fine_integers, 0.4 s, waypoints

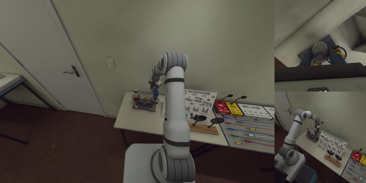R 673 -12 181, 1 -1 -100, -64 -77 0, 44. Base. Camera 4 151 849, 69 0 -72, 1 -100 0
67310,-1174,18128,29514,-10642,242,4384,0,0,0

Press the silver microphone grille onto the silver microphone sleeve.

63717,12150,25187,30831,-5538,884,3475,1,0,-2
